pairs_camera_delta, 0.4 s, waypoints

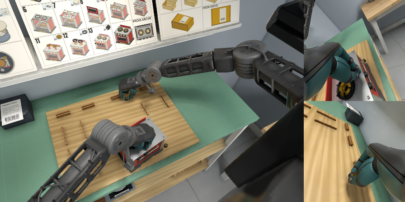R -125 -17 951, -18 57 80, -98 -15 -11, 3, tips 15 33 125, 16 58 126, 7 44 67, -10 41 59. L -28 164 705, -5 58 81, -77 49 -40, 0, tips 15 -42 123, 23 -49 125, 7 -49 125, -10 -42 58. Base. Camera 798, 9 -61 -79

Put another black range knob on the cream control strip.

R: position x=+24 y=+12 z=-17 rotation rx=+5.0 ry=+0.4 rz=+1.5 grip=-3 thumb thumb_x=+1 thumb_y=+8 thumb_z=-2 index index_x=+1 index_y=-7 index_z=-2 middle middle_x=+0 middle_y=+0 middle_z=+0 ring ring_x=+0 ring_y=-1 ring_z=+0 | L: position x=+0 y=+10 z=+11 rotation rx=-0.2 ry=+0.1 rz=-0.1 thumb thumb_x=+0 thumb_y=-5 thumb_z=-1 index index_x=+0 index_y=+1 index_z=-1 middle middle_x=-1 middle_y=+2 middle_z=-1 ring ring_x=+0 ring_y=+0 ring_z=+0 | base forward=+0 left=+0 turn_left=+0.0
